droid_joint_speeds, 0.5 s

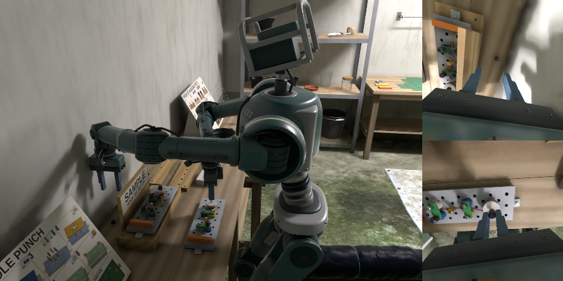R joints 72 23 -99 127 68 -88 96, 262 -41 73, -1 -1 -100, 17 -99 1, 15. L joints 95 11 -106 53 -77 81 -50, 596 92 161, 0 1 -100, 100 0 0, 48. Torso joints 419. Base. Camera 50 1036 781, 17 -90 -40, -98 -18 -2

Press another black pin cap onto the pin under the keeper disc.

[-0.01, -0.02, -0.01, 0.00, -0.02, -0.01, 0.02, 1.00, -0.18, -0.04, -0.04, -0.08, -0.07, -0.15, -0.02, 0.56, 0.000, 0.000, 0.000, 0.000]
